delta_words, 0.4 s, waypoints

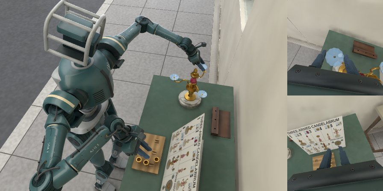R 1 880 446, 58 80 -14, -26 2 -96, 25. L 371 1025 1136, 62 78 -11, -15 -2 -99, 57. Base. Camera 1254, -1 76 65, 100 2 0

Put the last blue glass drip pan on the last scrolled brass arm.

R down 1 L right 16 down 10 near 6 tipnear 1 close 9 B500500500
